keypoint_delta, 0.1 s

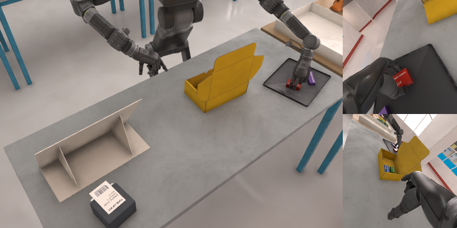R -73 924 1129, 18 98 0, 98 -18 0, 72, tips 15 -12 123, 16 106 124, 6 44 74, -10 40 67, -21 39 60. L 637 1096 1243, 0 100 0, 42 0 91, 40, tips 15 -19 124, 23 -74 126, 6 -74 125, -10 -42 56, -22 -42 51. Base. Camera 1117, 1 73 68, 100 -1 0

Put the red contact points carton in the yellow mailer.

R500500500505499500496501500t500500500i500500500m500499500r500500500l500500500 L500481500494500487506500513t501483496i499509499m500509498r500500500l500500500 B500500500
